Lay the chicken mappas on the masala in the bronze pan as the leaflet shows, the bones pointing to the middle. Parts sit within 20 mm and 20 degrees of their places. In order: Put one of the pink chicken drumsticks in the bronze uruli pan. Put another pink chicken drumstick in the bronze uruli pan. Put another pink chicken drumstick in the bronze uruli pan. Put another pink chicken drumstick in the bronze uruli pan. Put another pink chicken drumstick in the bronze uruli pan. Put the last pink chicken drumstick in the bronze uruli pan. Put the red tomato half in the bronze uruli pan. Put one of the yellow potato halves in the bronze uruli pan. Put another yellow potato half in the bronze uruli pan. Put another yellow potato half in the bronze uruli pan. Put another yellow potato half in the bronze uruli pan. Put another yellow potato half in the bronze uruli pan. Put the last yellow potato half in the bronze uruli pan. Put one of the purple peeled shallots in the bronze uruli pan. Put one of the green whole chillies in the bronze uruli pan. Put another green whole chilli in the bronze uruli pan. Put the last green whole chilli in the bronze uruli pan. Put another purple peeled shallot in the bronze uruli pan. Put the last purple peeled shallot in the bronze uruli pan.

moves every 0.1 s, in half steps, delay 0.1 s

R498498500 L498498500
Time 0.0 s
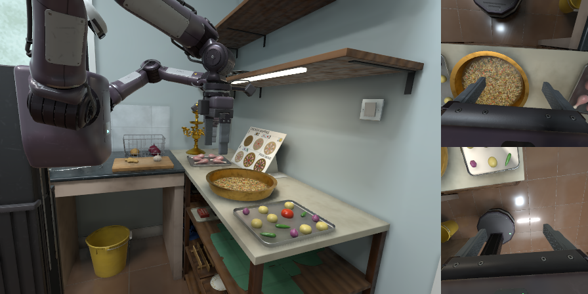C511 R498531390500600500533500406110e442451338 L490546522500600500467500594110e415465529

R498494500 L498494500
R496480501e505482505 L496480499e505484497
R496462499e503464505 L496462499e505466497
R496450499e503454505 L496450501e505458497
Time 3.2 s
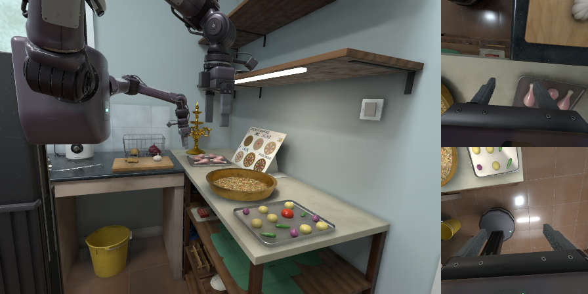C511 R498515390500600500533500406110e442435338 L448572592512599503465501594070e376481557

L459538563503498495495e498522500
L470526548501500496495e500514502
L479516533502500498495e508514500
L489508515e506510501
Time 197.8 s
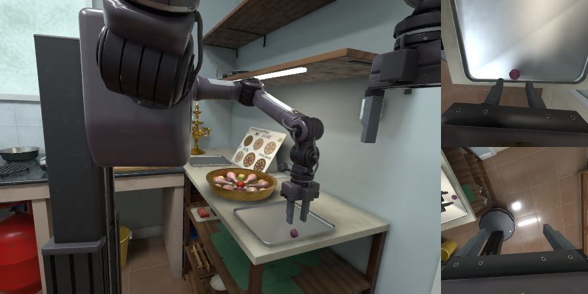C511 R564515324500600500516500401110e500434282 L565591410500600500594500533042e527489464

L497546503
L497544503500500500497
L498534502500500500496
L498522500
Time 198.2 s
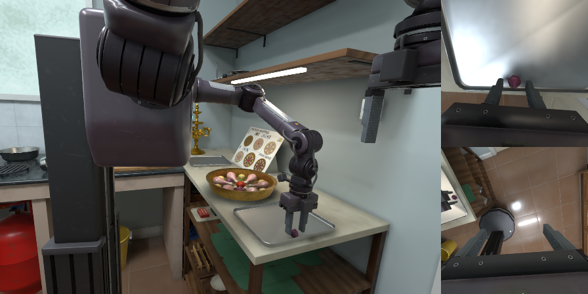C511 R564515324500600500516500401110e500434282 L565601410499600500594501533042e527494463

hold
L496502501500500498497
hold
L497498503500500500497
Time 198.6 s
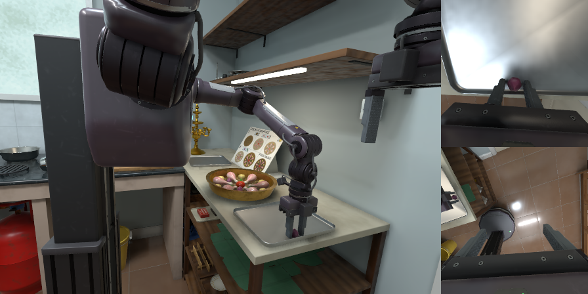C511 R564515324500600500516500401110e500434282 L565603410500600500594500533035e527496462

hold
L498498502500500500497
hold
L498498500500500500497
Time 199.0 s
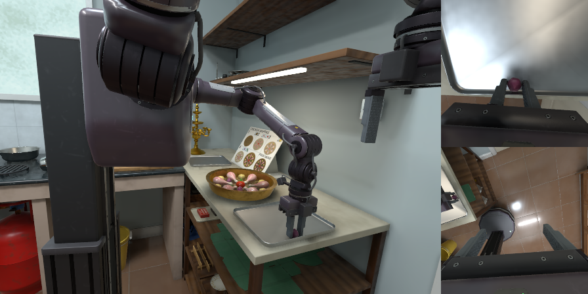C511 R564515324500600500516500401110e500434282 L565603410500600500594500533029e527496462

hold
L498500500500500500497
hold
hold
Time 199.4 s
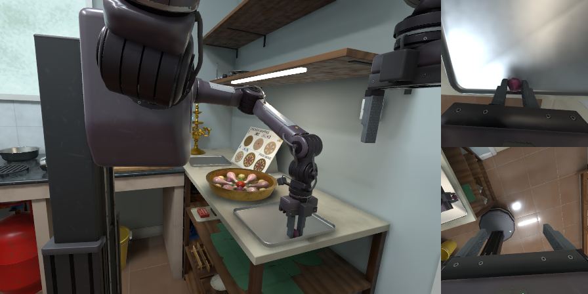C511 R564515324500600500516500401110e500434282 L565603410500600500594500533025e527496462

L497496503
L497486503
L498470502
L498454500
L498448500
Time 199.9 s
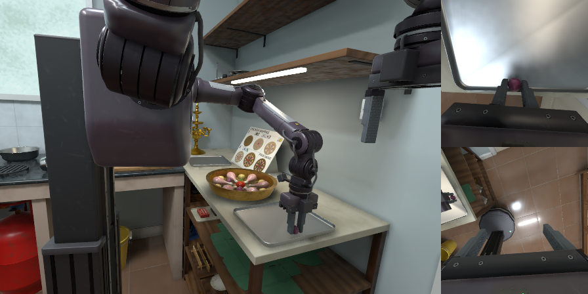C511 R564515324500600500516500401110e500434282 L565599410500600500594500533025e527494463

L498466500
L498488502
hold
hold
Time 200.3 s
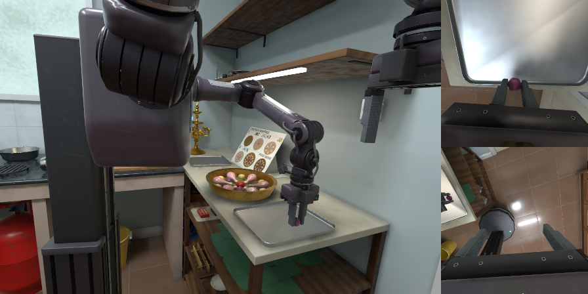C511 R564515324500600500516500401110e500434282 L565593410500600500594500533025e527491464

hold
hold
L495500503
L495500505
hold
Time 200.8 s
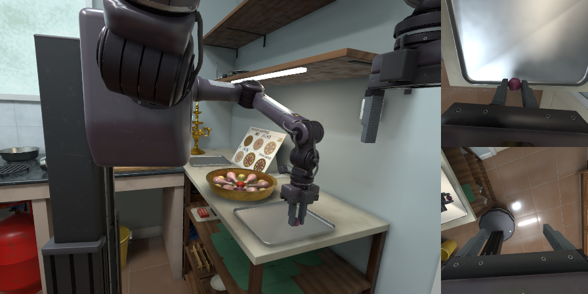C511 R564515324500600500516500401110e500434282 L565593410500600500594500533025e527491464

hold
hold
L497478505e499484504
L495458513e494474512
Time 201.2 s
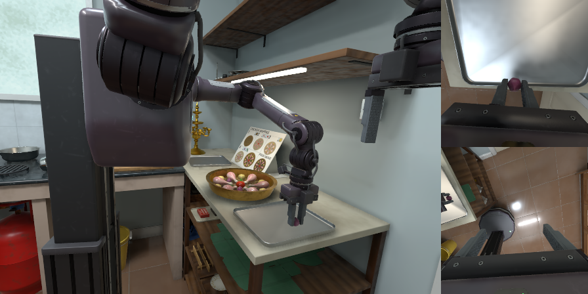C511 R564515324500600500516500401110e500434282 L565593411499600500594500533025e527491465

L493446534e486466530
L488444556498498500500
L484462582498496500500
L481482599500496500500
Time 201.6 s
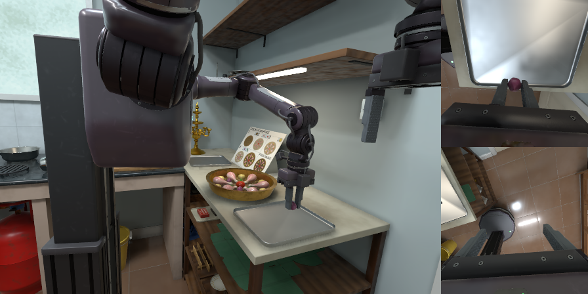C511 R564515324500600500516500401110e500435282 L563582420500600500594500534025e523484472

L481494607500496500500
L483498604500496500500e450490560
L483500604
L481498605500496500500
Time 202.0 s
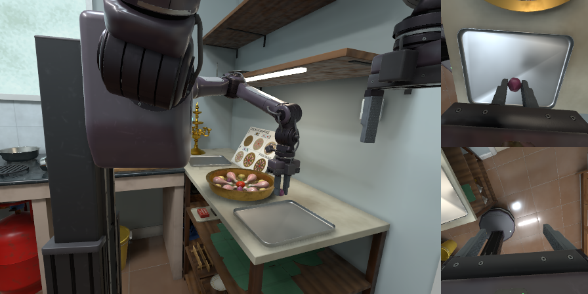C511 R564515324500600500516500401110e499435282 L560581443500600500593500537025e512481488

L481498605
L483500604502496500500
L483500604502496500500e452498533
L483498604500496500500e453498529
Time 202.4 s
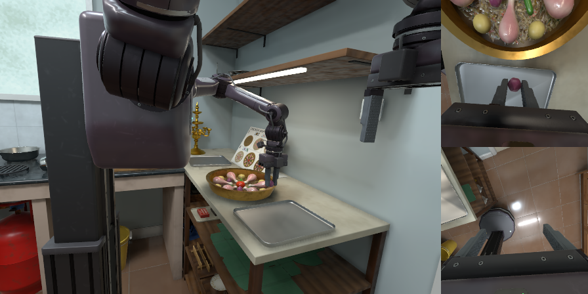C511 R563515324500600500516500401110e499435283 L556581466500600500592500540025e498482499

R498500498 L482498602500496500500e453502527
L480500603e458502522
L481498605502496500500
L482500602
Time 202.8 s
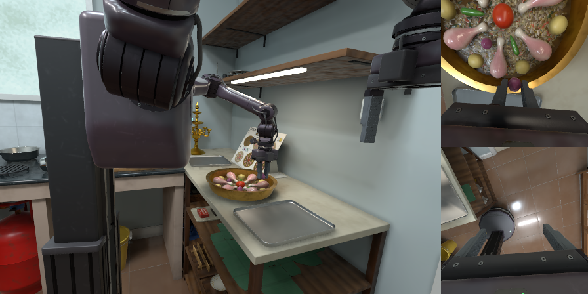C511 R563515324500600500516500401110e499435283 L552581489500600499591500542025e487481506

L482504602500496500500
L483514598500496500500
L485540581502496500500
L489566560e516536496
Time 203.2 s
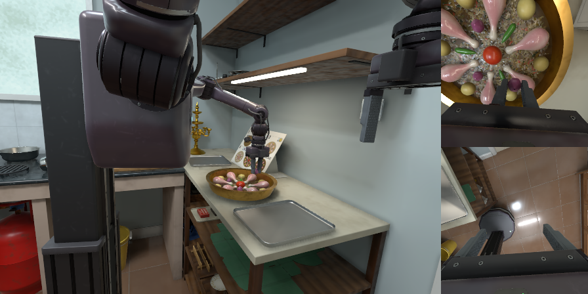C511 R563515324500600500516500401110e500435283 L548584511500600499590500545025e480483509

L493570532e517544494
L496562511
L498540500
L497522497500500500509
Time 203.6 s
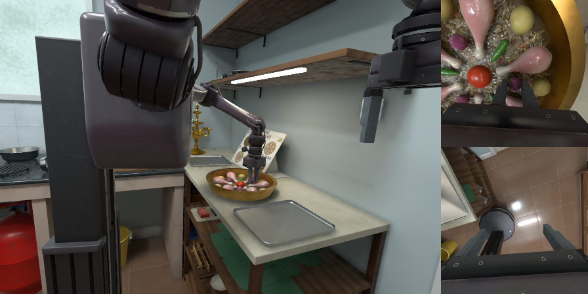C511 R564515324500600500516500401110e499435283 L547598518500600500589500545025e483491508

hold
hold
hold
hold
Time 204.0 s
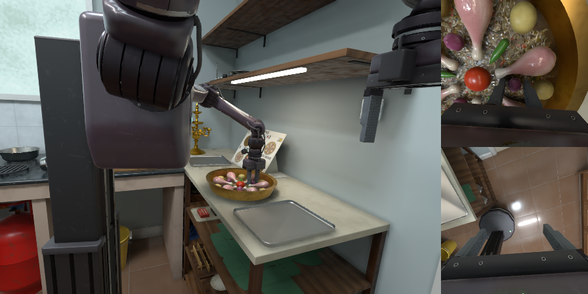C511 R563515324500600500516500401110e499435283 L547600518500600500589500545034e484492508

hold
L498498498
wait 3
L500498498
L499496496
hold
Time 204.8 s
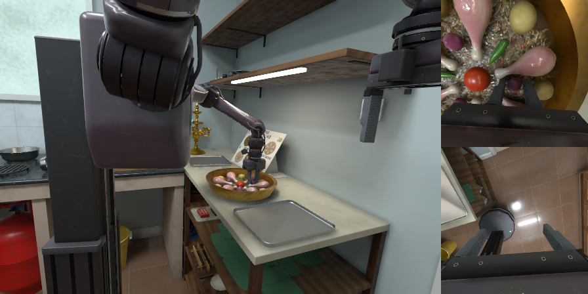C511 R563515324500600500516500401110e499435283 L547601518500600500589500545034e484492508

L499496496
hold
hold
L498478498
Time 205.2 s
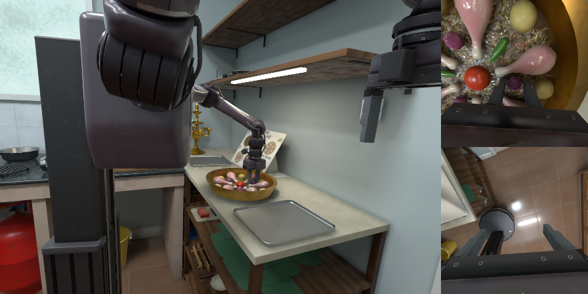C511 R563515324500600500516500401110e499435283 L547600517500600500589500545034e484492508

L498456498
L499434494
L498422484
L503434450500508500500
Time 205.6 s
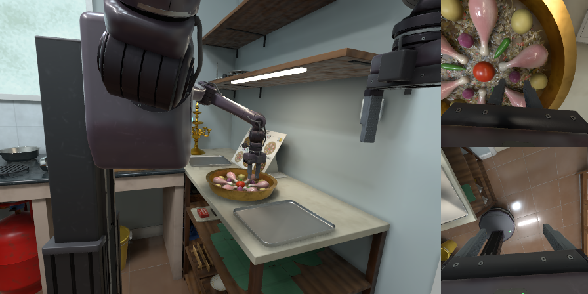C511 R564515324500600500516500401110e499435283 L547590517500600500589500545034e481489509

L506456417500516500540
L510470399500522500540e517486494
L510478397500526500540e526484490
L507482396500528500540e534486486
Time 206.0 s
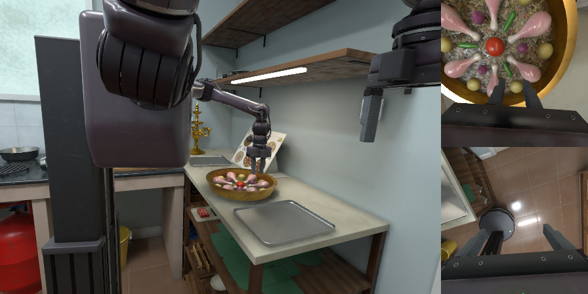C511 R564514324500600500516500401110e500435283 L549580499500600500594500533034e480486509

L507480396500528500540
L508478398500528500540
L507480396500528500540
L508482398498528500540
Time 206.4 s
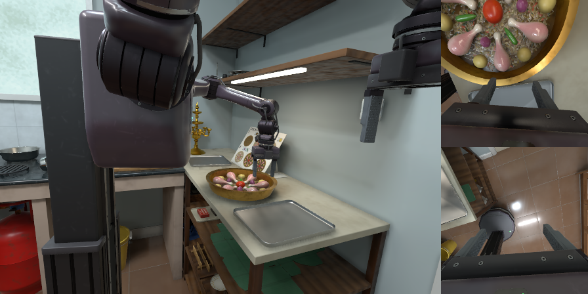C511 R563515324500600500516500401110e500435283 L552576477500600500599500512077e487483506

L508482398498528500500e559482462
L508480398500528500500e563466453
L508478398500528500500e562470449
L507480396498528500500e560480448
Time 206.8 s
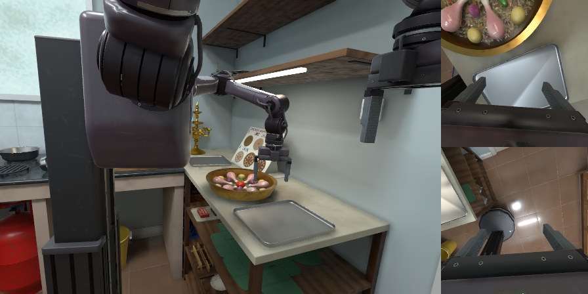C511 R564515324500600500516500401110e500435283 L554572454500600500600500490110e498479499

L508480398500528500500e559488444
L508480398500528500500e557476434
L506482400498526500500e551466427
L508482406498524500500e544474433
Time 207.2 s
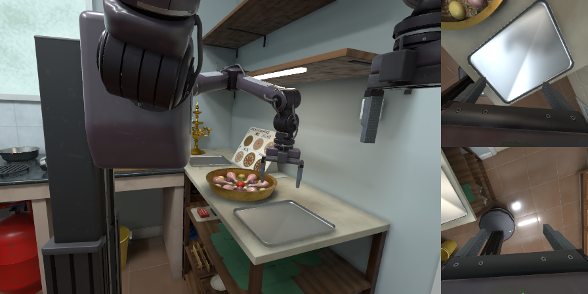C511 R564515324500600500516500401110e499435283 L556568431500600500595500469110e511474486

L506482419500524500500e538488440
L504486436500520498500e528494451
L500492455500512498500
L499494478498506500500
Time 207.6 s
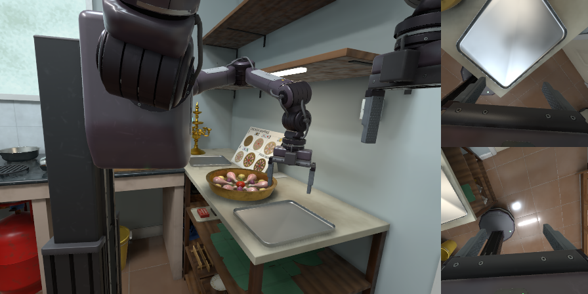C511 R564515324500600500516500401110e499435283 L558565414500600500589500454110e519470473

hold
hold
hold
hold
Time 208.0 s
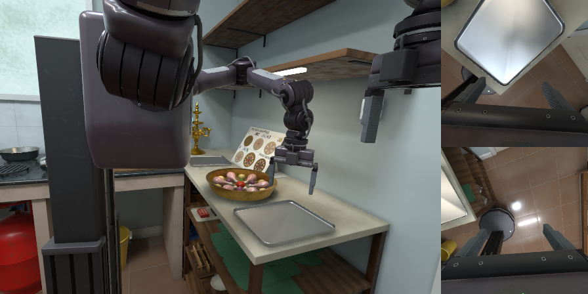C511 R564515324500600500516500401110e499435283 L558565413500600500588500453110e520469471

hold
L498500502
hold
L497500503
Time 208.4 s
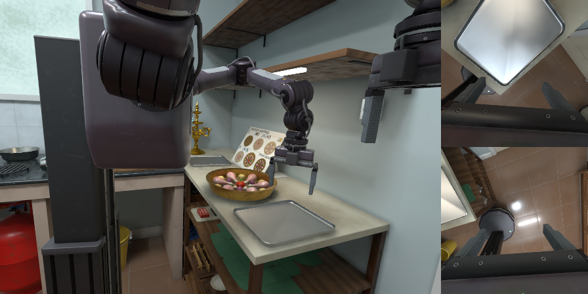C511 R564515324500600500516500401110e499435283 L558565413499600500588500453110e520470471

hold
hold
hold
hold
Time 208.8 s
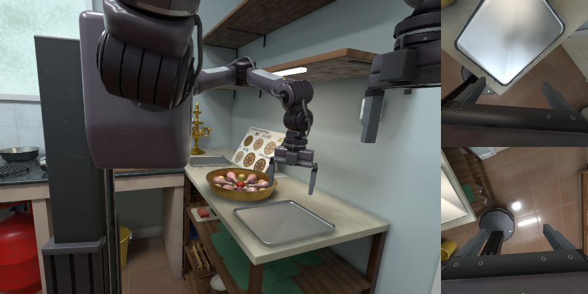C511 R564515324500600500516500401110e499435283 L558565413499600500588500453110e520470471

done
